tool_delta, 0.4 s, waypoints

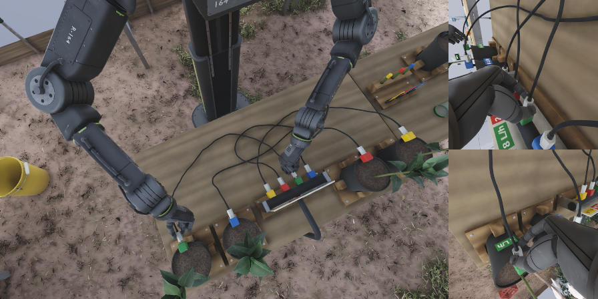R -147 656 -65, -10 57 -82, 71 61 34, 7, tips 16 25 104, 17 52 105, 6 38 52, -9 36 47, -18 35 43. L 226 735 135, 40 71 -58, 90 -17 41, 7, tips 15 -26 104, 14 -54 105, 5 -38 52, -9 -36 47, -18 -35 43. Base. Camera 809, -2 96 28, 100 2 0

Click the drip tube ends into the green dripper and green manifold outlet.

R510501490501499501500t499499500i499501500m500499503r500499503l501499501 L509500492500497500501t498501500i499499500m500501508r500501505l501502505 B500500500
